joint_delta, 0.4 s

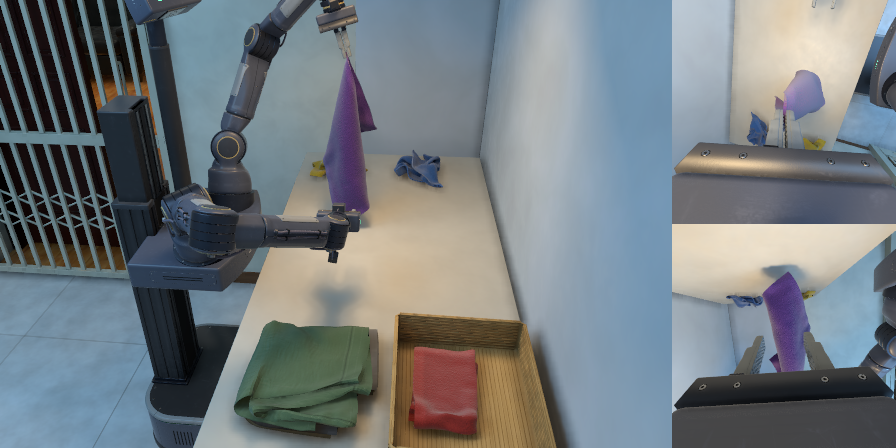R joints 53 53 60 105 10 47 77, 449 -75 188, 0 95 -31, -100 0 0, 52. L joints 12 18 60 46 -40 115 -63, 437 216 551, 28 -13 -95, -96 -9 -27, 3. Torso joints 485. Base. Camera 582 -1415 973, -10 85 -52, 99 10 -1

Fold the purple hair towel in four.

L359482301493511500343499 B500500500
